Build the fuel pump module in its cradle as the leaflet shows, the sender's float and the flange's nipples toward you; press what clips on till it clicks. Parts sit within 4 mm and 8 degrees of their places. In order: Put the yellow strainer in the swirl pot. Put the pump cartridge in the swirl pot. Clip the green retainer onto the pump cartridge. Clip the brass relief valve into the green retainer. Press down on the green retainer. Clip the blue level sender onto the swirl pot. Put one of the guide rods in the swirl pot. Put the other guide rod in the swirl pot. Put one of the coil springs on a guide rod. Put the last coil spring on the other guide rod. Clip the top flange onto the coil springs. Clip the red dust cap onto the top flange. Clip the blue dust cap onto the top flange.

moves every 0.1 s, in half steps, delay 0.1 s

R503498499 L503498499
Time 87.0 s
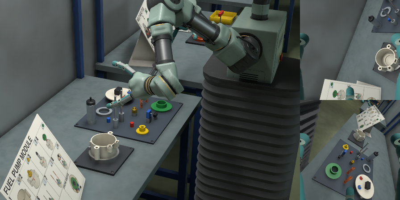C527 R535690780477532408403500524142t500418647i571541647m429541647e602717837 L482683629437537569577541549142t500582647i571459647m429459647e517612638

B500503503
B499512512
B497524525
B495536537
B494547547
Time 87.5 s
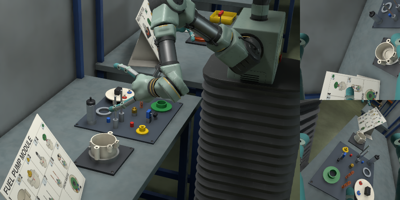C527 R530691772481531407402500520142t500418647i571541647m429541647e596717832 L485683619434537565575541552142t500582647i571459647m429459647e518612630

B493555555
B492560560
B491562563
B491562563
B491560561
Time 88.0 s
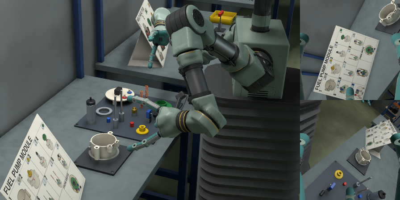C527 R514690721501532405400500499142t500418647i571541647m429541647e568717798 L502684562422537551563540567142t500582647i571459647m429459647e531612585

B492555555
L502496504 B494547547
B495537537
B497525526
B499512513
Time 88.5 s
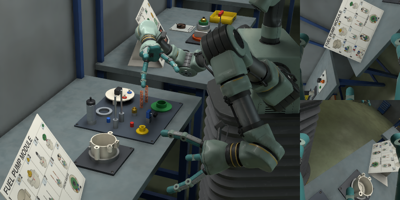C527 R510690679517532407402500482142t500418647i571541647m429541647e548717762 L525684520415537537550540576142t500582647i571459647m429459647e551612546

hold
hold
hold
hold
hold
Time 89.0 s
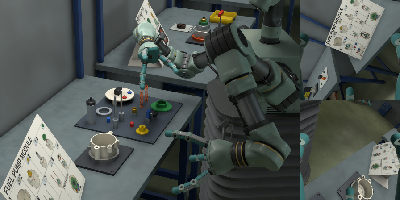C527 R509691678518531407402500481142t500418647i571541647m429541647e546717757 L526683520414537535549541577142t500582647i571459647m429459647e554612541

hold
hold
hold
R498486511513504502500t500502500i499499500m501499500
R494476515528508502500t500510500i492495500m508495500
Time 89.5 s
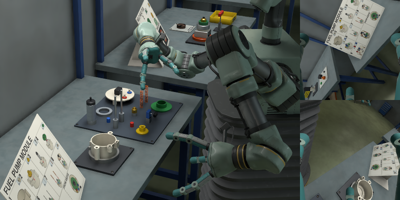C527 R510690677518532407402500481142t500418647i571541647m429541647e546717757 L527683519414537536549541577142t500582647i571459647m429459647e554612541

R491480523539512503500t500512500i490494500m510494500
R489496526542514502500t500511500i491495500m509495500
R489512526542514502500t500507499i491495499m509495499
R490522525541514504500t500506500i491495500m509495500
R492528522541516504500t500505500i491495500m509495500
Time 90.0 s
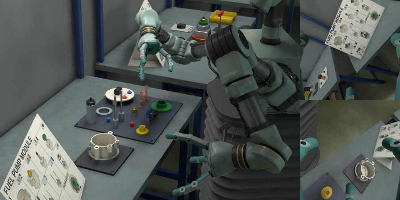C527 R507690682509558419401503490116t500433647i557533647m443533647e542704763 L527683519414537536549541577142t500582647i571459647m429459647e554612541

R492532519540518506500t500506500i490494500m510494500
R493534517540518506500t500507500i490494500m510494500
R494536515539520507500t500508500i490494500m510494500
R495536514539520507500t500508500i490494500m510494500e485476497
R496538512538522509500t500508500i490494500m510494500e485478494
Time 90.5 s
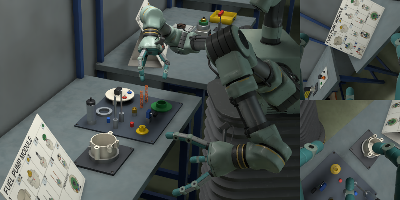C527 R504699687497580441400500505088t500443647i543525647m457525647e540694767 L526683519414537535549541577142t500582647i571459647m429459647e554612541

R495540511538522509500t500508500i489494500m511494500e483480493
R494544513536522511500t500508500i489494500m511494500e485480494
R496546512536524511500t500511500i489494500m511494500
R496548512534524511500t500512500i495497500m505497500
R496550512533526513500t500512500i496498500m504498500
